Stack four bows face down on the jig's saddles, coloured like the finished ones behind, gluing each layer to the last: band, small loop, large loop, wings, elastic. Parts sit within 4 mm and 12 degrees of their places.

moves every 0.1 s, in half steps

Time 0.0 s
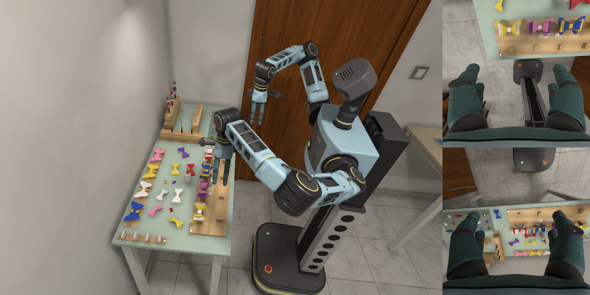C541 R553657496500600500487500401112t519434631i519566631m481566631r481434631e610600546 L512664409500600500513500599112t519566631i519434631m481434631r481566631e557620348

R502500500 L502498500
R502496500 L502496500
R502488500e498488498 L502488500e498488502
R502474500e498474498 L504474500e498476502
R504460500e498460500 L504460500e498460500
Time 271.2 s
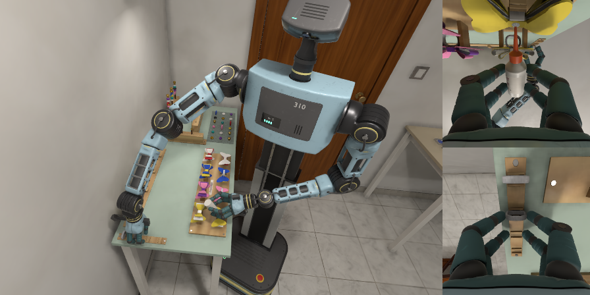C541 R433736379500600500508500600032t519476632i519524632m481517631r481481631e460634433 L506715402405531500500500400027t519521631i519478631m481478631r481521631e628666406

Rm500494500r500505500 Li503507498
Rt499501500m500494500r500505500 Li503507498
Rm500494500r500505500 Li503507498
Rm500494500r500505500 Li503507498
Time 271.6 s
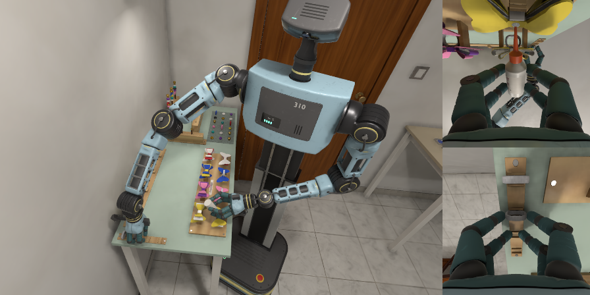C541 R433736379500600500508500600032t519476632i519524631m481510632r481486631e460634433 L506715402405531500500500400027t519521631i519478631m481478631r481521631e628666406

Rm500494500r500505500 Li503507498
Rr500505500 Li503507498
Ri500499500r500505500 Li503507498
Rr500505500 Li503507498
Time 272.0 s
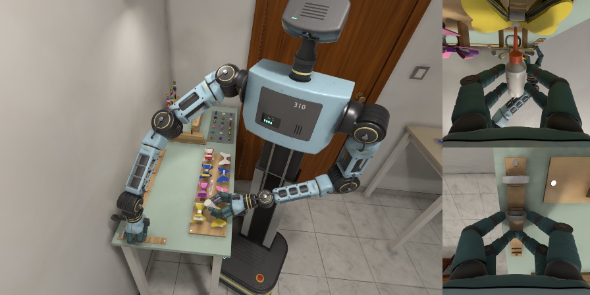C541 R433736379500600500508500600032t518476632i519524631m481506632r481491631e460634433 L506715402405531500500500400027t519521631i519478631m481478631r481521631e628666406

Rt500504499i500496499m500495498r500503498 Li503507498
R502494502t500505499i500494499m500493497r500504498 L502496500i503507498
R502482502i500493499r500505498 L500478500i503507498
R502466502i500493498r500505498 L504458498i503507498e514500394
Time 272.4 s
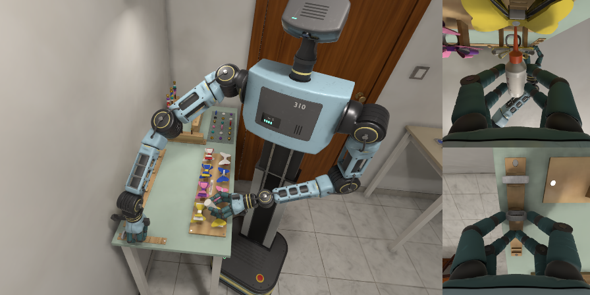C541 R433736379500600500507500600030t518477631i519524631m481505631r481492631e460634434 L506715402405531500500500400027t519521631i519478631m481478631r481521631e628666404

R502452500 L529442489500496500500i503507498e534490375
R502442500 L560436479500492500500i503507498e559478397
R504428502 L597448465500488500500i503507498e593468447
R513414505 L624462454500484502500i503507498
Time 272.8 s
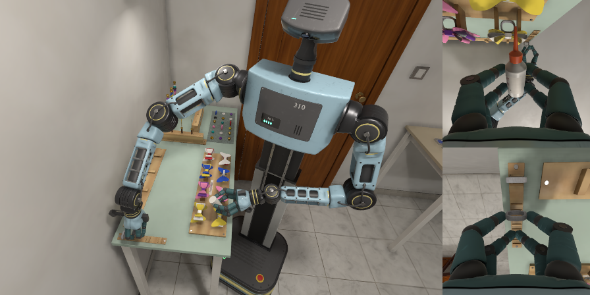C541 R433727379500600500508500600030t518477631i519523631m481504631r481492631e455629438 L513705399405531496504500400027t519521631i519478631m481478631r481521631e637664387

R550416516 L643476444500482502500i503507498
R591426526 L648484441498480502500i503507498e629434538
R629452536 L644488441498480500500i503507498e614426509
R652474541 L631488447498482500500i503507498e592424478
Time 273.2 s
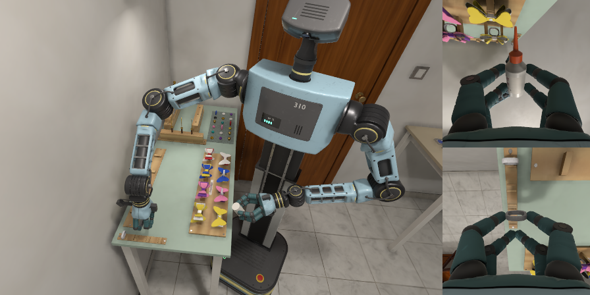C541 R444715382499600500507500600030t518477631i519523631m481504631r481492631e450621448 L536702390406531486515500401027t519521631i519478631m481478631r481521631e658654391

R660490542 L604490456498486502500i503507498e566436464
R664498544e500500514 L575492467500490502500i503507498e545450467
R664500546 L544496481i503507498
R664502548 Li503507498
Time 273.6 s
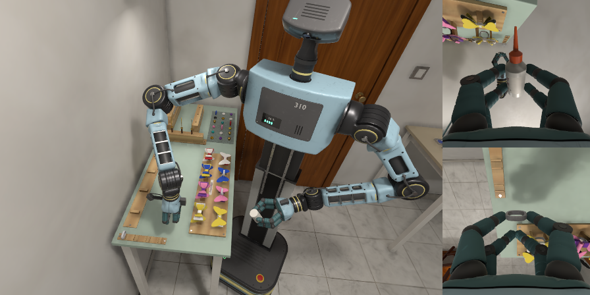C541 R470714389499600500507500600030t518477631i519523631m481504631r481492631e449621452 L550700383407531480521500402027t519521631i519478631m481478631r481521631e667645385

R664502548 Li503507498
R664500546 L504498502498498500500i503507498
R664500546 Li503507498
R660502544 Li503507498
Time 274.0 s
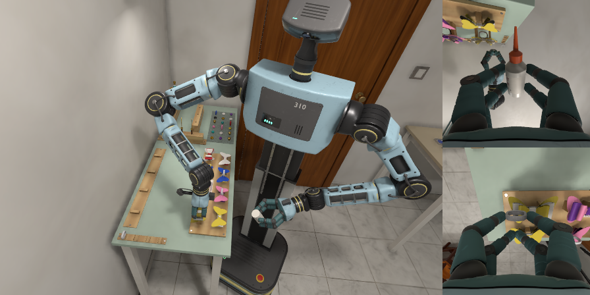C541 R497714396499600500508500600030t518477631i519523631m481504631r481492631e452627449 L551700383407531479522500402027t519521631i519478631m481478631r481521631e667644385

R645514540 L500500502i503507498
R621530535e543556455 Li503507498
R581542523 Li503507498
R542548513 Li503507498
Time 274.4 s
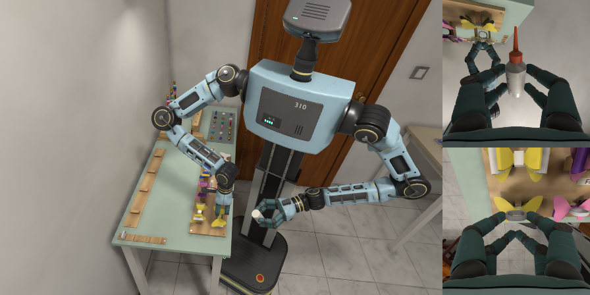C541 R517718402500600500508500600030t518477631i519523631m481504631r481492631e459636441 L551700383407531479522500402027t519521631i519478631m481478631r481521631e667644385

R515536506 Li503507498
Li503507498
Li503507498
Li503507498
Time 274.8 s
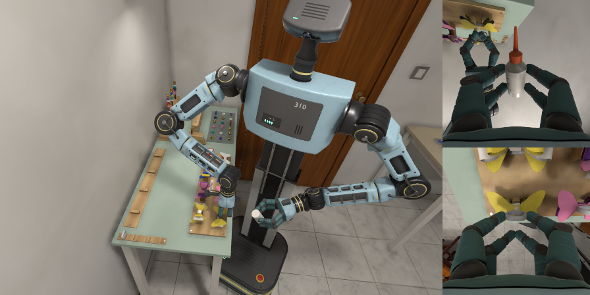C541 R519723402500600500508500600030t518477631i519523631m481504631r481492631e460638441 L551700383407531479522500402027t519521631i519478631m481478631r481521631e667644385

Li503507498
Li503507498
Li503507498
Li503507498
R498500502 L500500502i503507498
Li503507498
Li503507498
Li503507498
Li503507498
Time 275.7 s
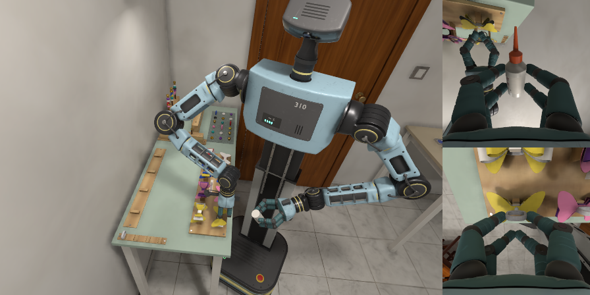C541 R519723402500600500508500600030t518477631i519523631m481504631r481492631e460638441 L551701383407531479522500402027t519521631i519478631m481478631r481521631e667644385

Li503507498
Li503507498
R500502502 Li503507498
R500510502498500498500 Li503507498
R500516502 Li503507498
R500520502 Li503507498
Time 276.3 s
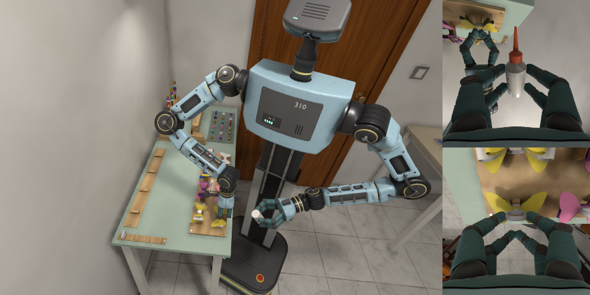C541 R519725402501600499507501600030t518477631i519523631m481504631r481492631e460638441 L551701383407531479522500402027t519521631i519478631m481478631r481521631e667644385

R500516502 Li503507498
Li503507498
Li503507498
Li503507498
Li503507498
Li503507498
Rt500503499i500496499m500495498r500504498 Li503507498
Rt500501500i500499500m500498500r500501500 Li503507498
Rt500499500i500501500m500501500r500499500 Li503507498
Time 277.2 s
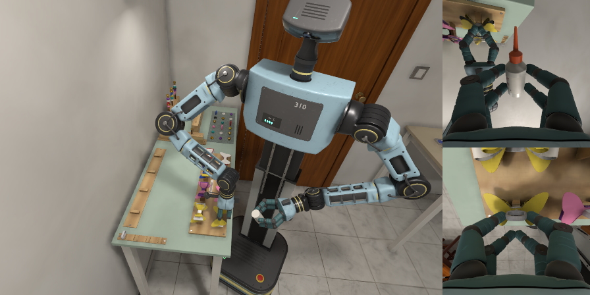C541 R519726402501600499507501600030t518477631i519523631m481505631r481492631e461639441 L551701383407531479522500402027t519521631i519478631m481478631r481521631e667644385

Rt500497500i500503500m500503500r500497500 Li503507498
Rt500495500i500505500m500505500r500495500 Li503507498
Rt500487500i500513500m500524500r500479500 Li503507498
Rt500492500i500508500m500524500 Li503507498
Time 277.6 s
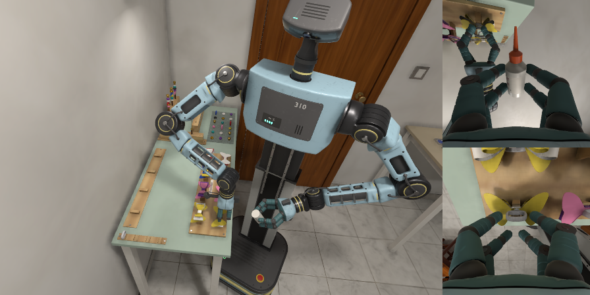C541 R519726402501600499508501600042t518471632i519529631m481512632r481485632e461639441 L551701383407531479522500402027t519521631i519478631m481478631r481521631e667644385

Rt500498500i500503500m500519499 Li503507498
Ri500498500r500493499 Li503507498
Ri500497500 Li503507498
R500498502 Li503507498
R500484502 Li503507498
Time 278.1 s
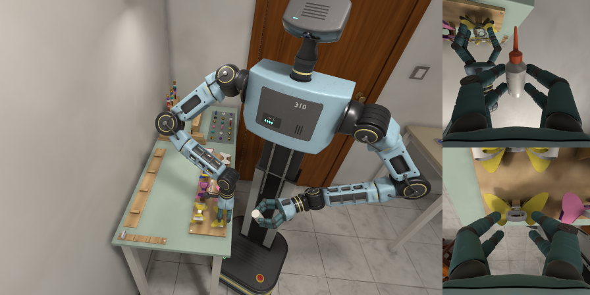C541 R519726402501600499508501600046t518469632i519531631m481530631r481470631e461639441 L551701383407531479522500402027t519521631i519478631m481478631r481521631e667644385

R498468500 Li503507498
R486452498498500502500 Li503507498
R465444494500500504500 L496500504i503507498
R424452486501500506500 L481500508i503507498
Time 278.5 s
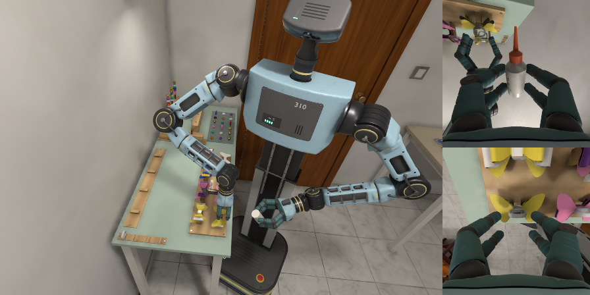C541 R517720402500600499508501600046t518469632i519531631m481530631r481470631e458636443 L551701383407531479522500402027t519521631i519478631m481478631r481521631e667644385

R387468477501500506500 L458500517i503507498
R360484472501500506500 L423500527500498500500i503507498
R348494469501500506500 L389500537500496500500i503507498
R343496467501502506500 L364500546500494500500i503507498e398582574
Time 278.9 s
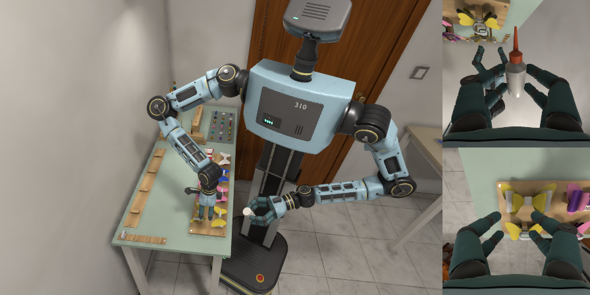C541 R500716398497600499507501600046t518469632i519531631m481530631r481470631e452627449 L543701385407531478523500403027t519521631i519478631m481478631r481521631e661652393

R343498467501502508500e480460522 L351498551500494500500i503507498
R343498467501500508500e483462514 L349498553i503507498
R345498467501500508500 L359498548500496500500i503507498
R345498467501500508500 L388500541i503507498
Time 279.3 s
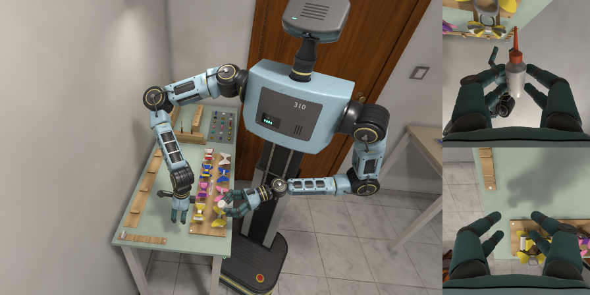C541 R470716392494600500508500600046t518469632i519531631m481530631r481470631e450621452 L516701394408530475526500404027t519521631i519478631m481478631r481521631e640664402

R347496467499500508500 L419500531i503507498
R347496467499500508500 L454500519i503507498
R347496467499500508500 Li503507498
R347498467501502508500 Li503507498
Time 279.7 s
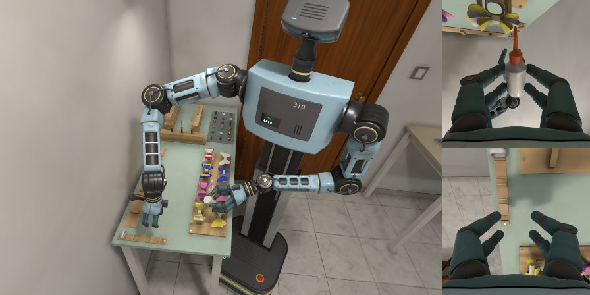C541 R445716386490600501508500600046t518469632i519531631m481530631r481470631e449620450 L505701397408530474527499404027t519521631i519478631m481478631r481521631e630666405

R353504466501500510500 Li503507498
R378530474501500510500 Li503507498
R411558482499500510500 Li503507498
R451568491 Li503507498
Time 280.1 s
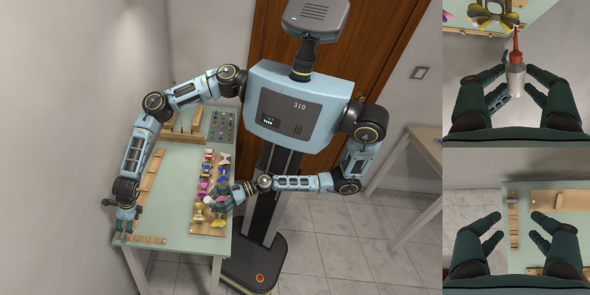C541 R423720381487599501508500600046t518469632i519531631m481530631r481470631e452623441 L505701397408530474527500404027t519521631i519478631m481478631r481521631e630666404

R479562496 Li503507498
R498540498 L504498502i503507498
Li503507498
R504506502 Li503507498
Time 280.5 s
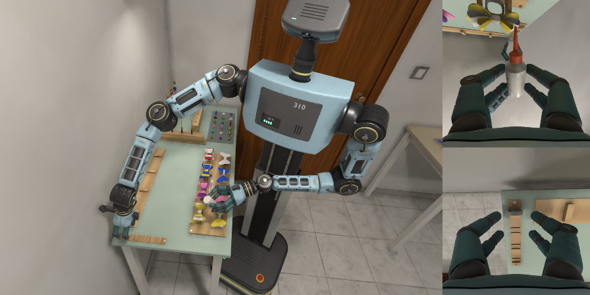C541 R420728381485599501508500600046t518469632i519531631m481530631r481470631e456629436 L505701397408530474527500404027t519521631i519478631m481478631r481521631e630666404

Li503507498
Li503507498
Li503507498
Li503507498
Li503507498
R506498499 L504498500i503507498
Li503507498
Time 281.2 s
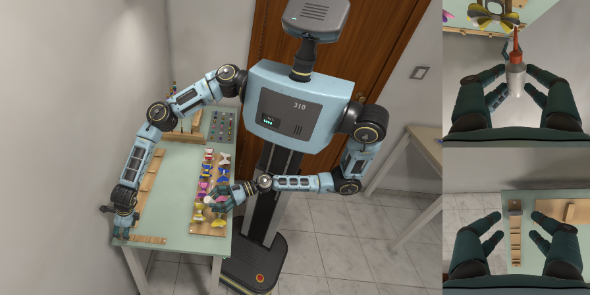C541 R420728381484599501508501600046t518469632i519531631m481530631r481470631e456629436 L505701397408530474527500404027t519521631i519478631m481478631r481521631e630666404

Li503507498
Li503507498
Li503507498
Li503507498
L504500502i503507498
R504504500 Li503507498
R506514499500498500500 Li503507498
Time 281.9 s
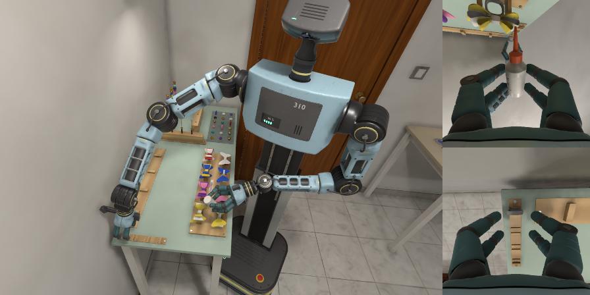C541 R420729381484599501508501600046t518469632i519531631m481530631r481470631e456629436 L505701397408530474527500404027t519521631i519478631m481478631r481521631e630666404

R506526497500496500500 Li503507498
R504534498 Li503507498
R504536498 Li503507498
R504534500 Li503507498
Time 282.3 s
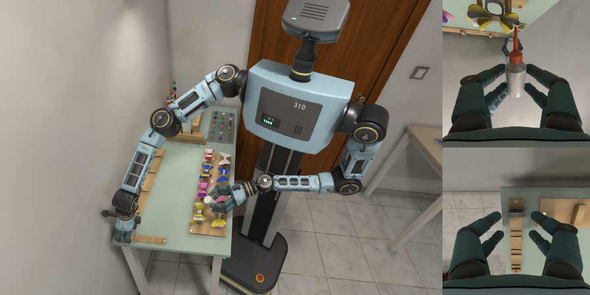C541 R421734380485599501507500600046t518469632i519531631m481530631r481470631e459632433 L505701397408530474527500404027t519521631i519478631m481478631r481521631e630666404

R502524502 Li503507498
Li503507498
Li503507498
Li503507498
Li503507498
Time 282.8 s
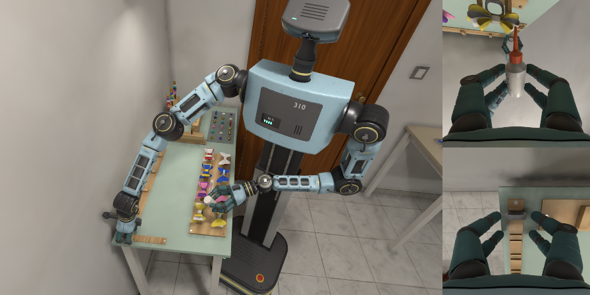C541 R421737380485599501507500600046t518469632i519531631m481530631r481470631e462635431 L505701397408530474527500404027t519521631i519478631m481478631r481521631e630666404

Li503507498
Rt500506500i500495500m500495500r500505500 Li503507498
Li503507498
Rt500506500i500494500m500495500r500505500 Li503507498
Rt500506500i500494500m500495500r500505500 Li503507498
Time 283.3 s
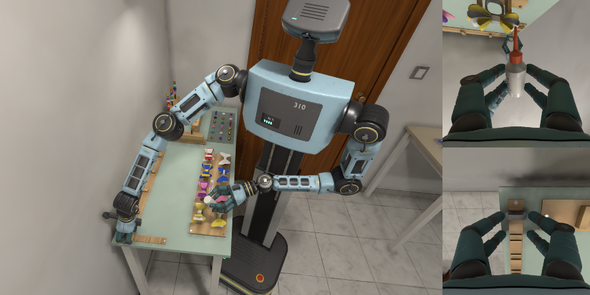C541 R421737380485599501507500600035t518475632i519526631m481526631r481474631e462635431 L505701397408530474527500404027t519521631i519478631m481478631r481521631e630666404

Rt500506500i500494500m500494500r500505500 Li503507498
Rt500506500i500494500r500505500 Li503507498
Rt500501499i500499499m500495500r500505500 Li503507498
Ri500499499m500495500r500505500 Li503507498
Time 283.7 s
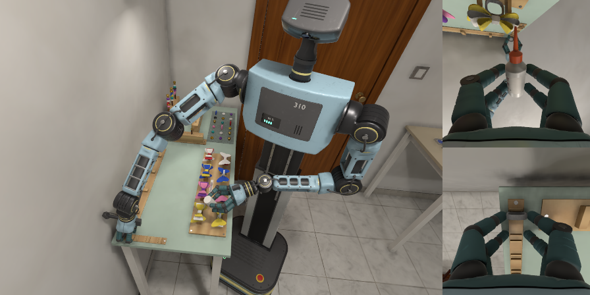C541 R421737380484599501507500600031t518477632i519525632m481520631r481480631e462635431 L506701397408530474527500404027t519521631i519478631m481478631r481521631e630666404

Rm500495500r500505500 Li503507498
Rm500495500r500505500 Li503507498
Ri500499500m500495500r500505500 Li503507498
Rm500495500r500505500 Li503507498
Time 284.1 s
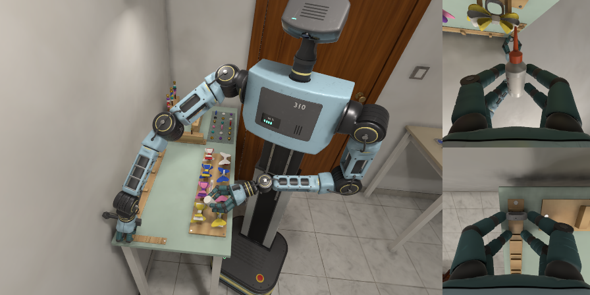C541 R421737380485599501507500600032t518477631i519525631m481514631r481485631e462635431 L505701397408530474527500404027t519521631i519478631m481478631r481521631e630666404

Rm500495500r500505500 Li503507498
Rm500495500r500505500 Li503507498
Rm500495500r500505500 Li503507498
Rm500495500r500505500 Li503507498
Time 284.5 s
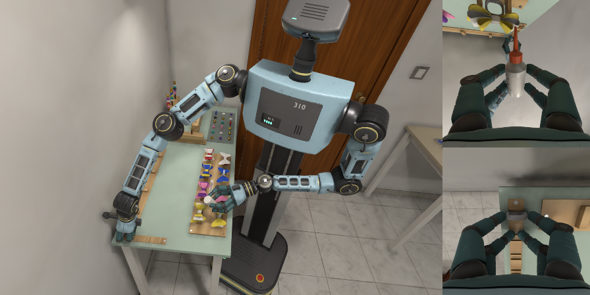C541 R421737380485599501507500600032t518477631i519525632m481509631r481491631e462635431 L505701397408530474527500404027t519521631i519478631m481478631r481521631e630666404

Rm500495500r500505500 Li503507498
Rt500502500i500496499m500497499r500502499 Li503507498
R504496500t500504499i500493498m500496497r500504497 L500498502i503507498
R504484502m500495497 L494498515500506500500i503507498
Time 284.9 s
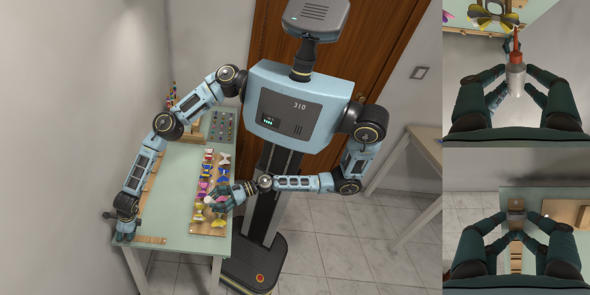C541 R421737380485599501507500600030t518478631i519524631m481506631r481493630e462635431 L505701398408530474527500404027t519521631i519478631m481478631r481521631e630666404

R504468502t500504499r500504498 L485498532500512500500i503507498
R502454502 L472500555500522500500i503507498
R508448501 L464500573500528500500i503507498
R528452497 L464500571500528500500i503507498
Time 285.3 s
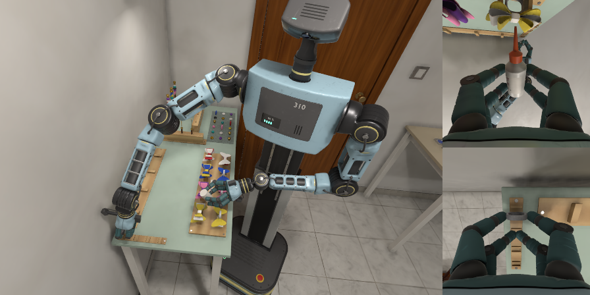C541 R421730380484599500507501600030t518478631i519524631m481506630r481493630e457631435 L500701406406530485516500401027t519521631i519478631m481478631r481521631e627667403

R556460494 L472498557500524500500i503507498
R593464489 L484498536i503507498
R623464486 Li503507498
R641462484e489478505 L501500506500504500500i503507498
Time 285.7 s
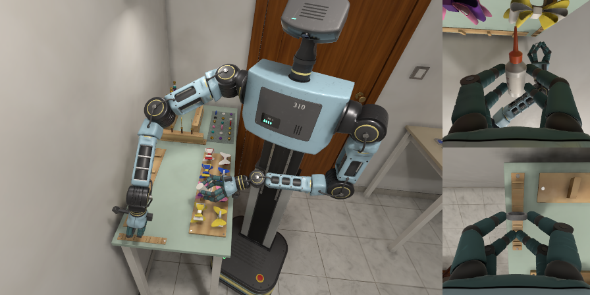C541 R436724378484599500506501600030t518478631i519524631m481506630r481493630e453626440 L497701412405531493507500400027t519521631i519478631m481478631r481521631e623667401

R649462483 Li503507498
R653464483 Li503507498
R653464483 Li503507498
R645466482 Li503507498
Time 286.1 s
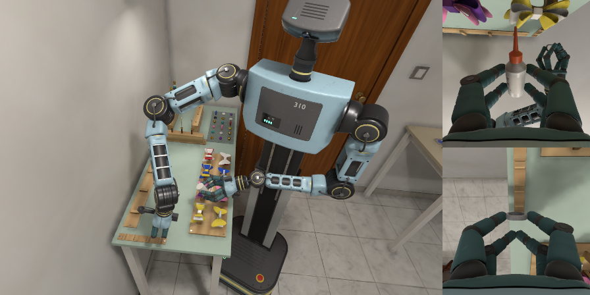C541 R460718375484599500507501600030t518478631i519524631m481506630r481493630e453624439 L497701412405531494507500400027t519521631i519478631m481478631r481521631e622667400

R633468483 L502498502i503507498
R605474488 Li503507498
R578480491 Li503507498
R546488495 Li503507498
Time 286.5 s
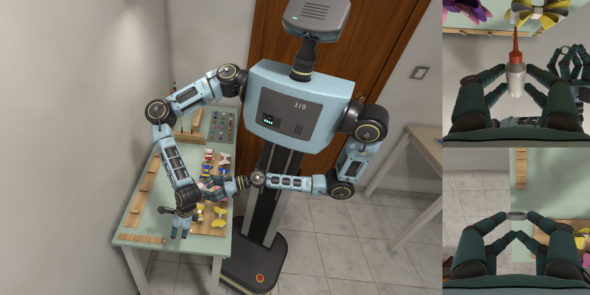C541 R476714373484599500507501600030t518478631i519524631m481506630r481493630e455625434 L497701413405531494507500400027t519521631i519478631m481478631r481521631e622667400

Li503507498
Li503507498
Li503507498
Li503507498
Li503507498
Li503507498 B500500498
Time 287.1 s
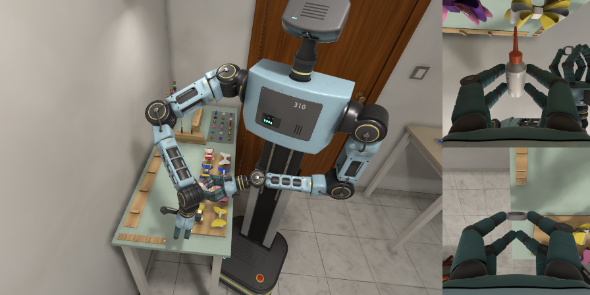C541 R478714373484599501507500600030t518478631i519524631m481506630r481493630e455625433 L497701413405531494507500400027t519521631i519478631m481478631r481521631e622667400

Li503507498 B500500492
Li503507498 B500500484
Li503507498 B500500475
Li503507498 B500500466
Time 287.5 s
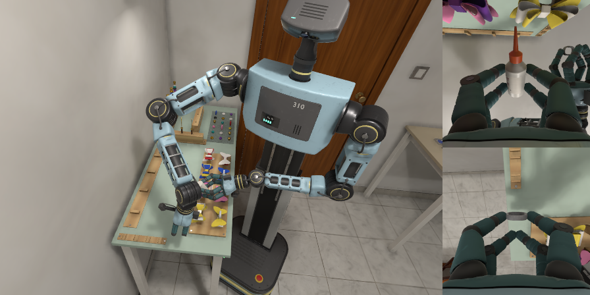C541 R475714377484599501511500599030t518478631i519524631m481506630r481493630e455625438 L496701416405531498502500400027t519521631i519478631m481478631r481521631e620667398

Li503507498 B500500458
Li503507498 B500499451
Li503507498 B500499444
Li503507498 B500500438
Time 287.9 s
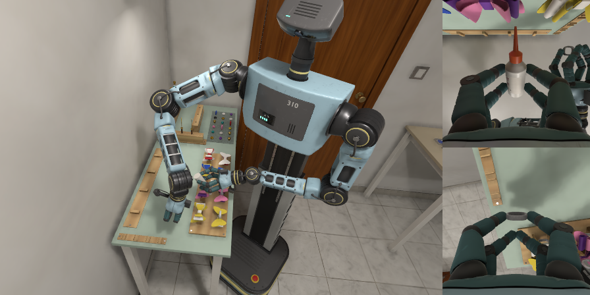C541 R466714392485599503525500597030t518478631i519524631m481506630r481493630e456625455 L493701427405531511488500401027t519521631i519478631m481478631r481521631e613667392

Li503507498 B500500432
Li503507498 B500500427
Li503507498 B500499423
Li503507498 B500499420
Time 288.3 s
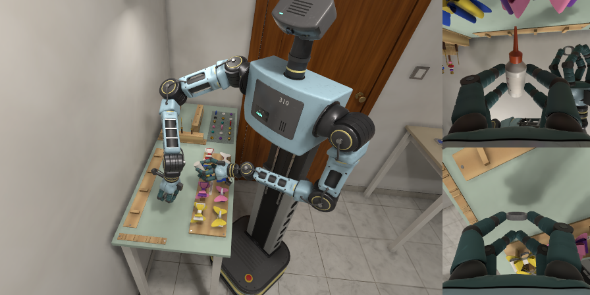C541 R458714416486599507545500589030t518478631i519524631m481506630r481493630e461625480 L491701445410531531467500405027t519521631i519478631m481478631r481521631e602667385

Li503507498 B500499418
Li503507498 B499500417
Li503507498 B499500416
Li503507498 B500500417
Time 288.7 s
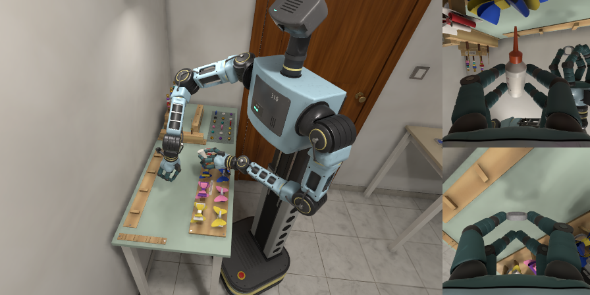C541 R455714446488599510565500576030t518478631i519524631m481506630r481493630e474625507 L494701466420531552445500416027t519521631i519478631m481478631r481521631e587667380

R504498500 Li503507498 B500500418
Li503507498 B500499421
Li503507498 B500499424
Li503507498 B500500428
